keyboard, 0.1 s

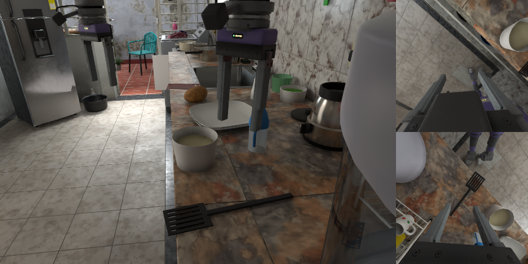R 64 167 401, -4 100 -4, -72 0 69, 55. L -258 172 699, 0 100 0, 78 0 -63, 80. Camera 383, -1 43 90, 100 2 0

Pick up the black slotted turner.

R> d7 f12 w5 k1 e3 j1 x10 L> a17 w14
